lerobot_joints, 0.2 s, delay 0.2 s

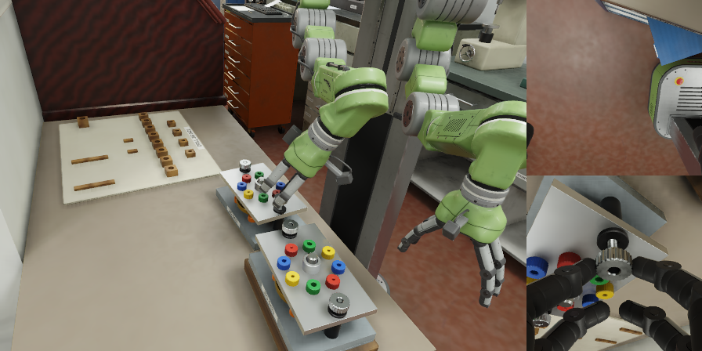R joints -53 42 24 36 94 145 140, 498 166 113, 25 -42 -87, 89 46 3, 23, tips 18 -19 147, 18 20 147, -18 11 144, -18 -12 144. L joints 44 -21 72 63 117 152 162, 358 468 72, 0 0 -100, 0 -100 0, 126, tips 18 74 147, 18 -74 147, -18 -74 147, -18 74 147. Torso joints 761. Base. Camera 914 590 520, -57 -63 -53, -77 64 7
{"right_j1.pos": -52.9, "right_j2.pos": 41.7, "right_j3.pos": 24.2, "right_j4.pos": 36.1, "right_j5.pos": 93.5, "right_j6.pos": 144.6, "right_j7.pos": 140.1, "right_grip.pos": 18, "right_thumb_x.pos": 18.3, "right_thumb_y.pos": -19.1, "right_thumb_z.pos": 147.2, "right_index_x.pos": 18.4, "right_index_y.pos": 19.6, "right_index_z.pos": 146.9, "right_middle_x.pos": -18.4, "right_middle_y.pos": 11.0, "right_middle_z.pos": 144.0, "right_ring_x.pos": -18.4, "right_ring_y.pos": -11.6, "right_ring_z.pos": 144.2, "left_j1.pos": 44.1, "left_j2.pos": -21.4, "left_j3.pos": 72.5, "left_j4.pos": 63.3, "left_j5.pos": 116.5, "left_j6.pos": 151.9, "left_j7.pos": 162.4, "left_grip.pos": 100, "left_thumb_x.pos": 18.4, "left_thumb_y.pos": 74.0, "left_thumb_z.pos": 146.6, "left_index_x.pos": 18.4, "left_index_y.pos": -74.1, "left_index_z.pos": 146.5, "left_middle_x.pos": -18.4, "left_middle_y.pos": -74.1, "left_middle_z.pos": 146.5, "left_ring_x.pos": -18.4, "left_ring_y.pos": 74.1, "left_ring_z.pos": 146.5, "t1.pos": 760.8, "forward.pos": 0.0, "left.pos": 0.0, "turn_left.pos": 0.0}

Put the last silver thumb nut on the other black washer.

{"right_j1.pos": -52.9, "right_j2.pos": 42.0, "right_j3.pos": 23.1, "right_j4.pos": 36.4, "right_j5.pos": 94.3, "right_j6.pos": 143.8, "right_j7.pos": 141.1, "right_grip.pos": 6, "right_thumb_x.pos": 18.9, "right_thumb_y.pos": -10.0, "right_thumb_z.pos": 144.1, "right_index_x.pos": 16.4, "right_index_y.pos": 7.7, "right_index_z.pos": 142.9, "right_middle_x.pos": -18.4, "right_middle_y.pos": 9.0, "right_middle_z.pos": 143.0, "right_ring_x.pos": -18.4, "right_ring_y.pos": -9.6, "right_ring_z.pos": 143.2, "left_j1.pos": 44.2, "left_j2.pos": -21.4, "left_j3.pos": 72.4, "left_j4.pos": 63.3, "left_j5.pos": 116.5, "left_j6.pos": 151.9, "left_j7.pos": 162.4, "left_grip.pos": 100, "left_thumb_x.pos": 18.4, "left_thumb_y.pos": 74.0, "left_thumb_z.pos": 146.6, "left_index_x.pos": 18.4, "left_index_y.pos": -74.1, "left_index_z.pos": 146.5, "left_middle_x.pos": -18.4, "left_middle_y.pos": -74.1, "left_middle_z.pos": 146.5, "left_ring_x.pos": -18.4, "left_ring_y.pos": 74.1, "left_ring_z.pos": 146.5, "t1.pos": 760.9, "forward.pos": 0.1, "left.pos": 0.0, "turn_left.pos": 0.0}
